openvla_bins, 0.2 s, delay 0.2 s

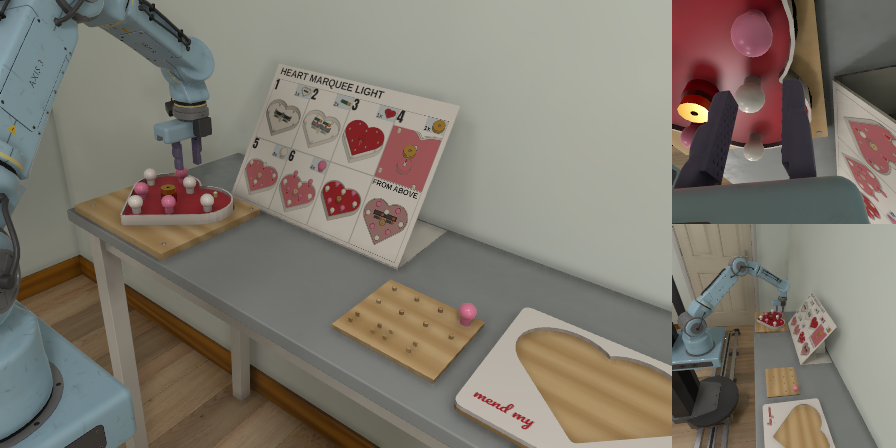R -293 -136 1109, -5 88 46, 62 -34 71, 34. Base. Camera 1303, 6 -88 -47

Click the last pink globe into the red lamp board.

158 141 108 128 128 128 121 128 128 128
